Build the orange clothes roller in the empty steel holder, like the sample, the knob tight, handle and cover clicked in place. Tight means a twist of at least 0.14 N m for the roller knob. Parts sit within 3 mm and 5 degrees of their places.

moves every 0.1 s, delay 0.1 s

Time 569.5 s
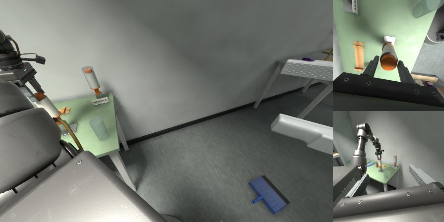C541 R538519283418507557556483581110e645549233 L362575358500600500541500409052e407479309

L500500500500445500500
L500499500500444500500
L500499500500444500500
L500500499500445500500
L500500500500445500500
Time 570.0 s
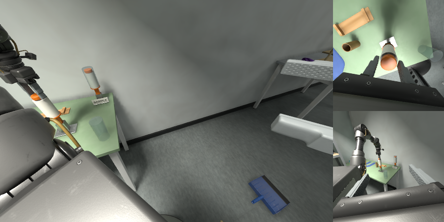C541 R538519283418507557556483581110e645549233 L362575358500600500598500483052e400480304

L500500500500444501500
L500500500499444500500
L500500500499445500500
L500500500500445500500
L500500500500444500500
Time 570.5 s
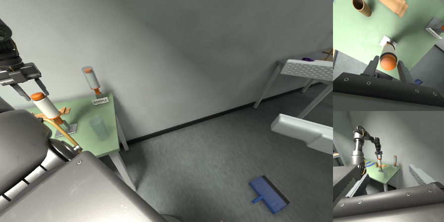C541 R538519283418507557556483581110e645549233 L362575358500600500570500572052e393484301

L500499499500444500500
L500500500500444500500
L501500500500444500500
L500500500499445500500
L500500500499445500500
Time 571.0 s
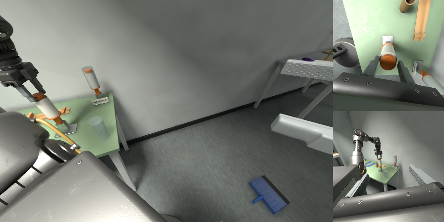C541 R538519283418507557556483581110e645549233 L362575358500600501488499599052e386489298

L500500500500444500500
L500500500500444500500
L500500499500445500500e493508500
L500500500499445500500e498503501
L501500500500445500500e501499501
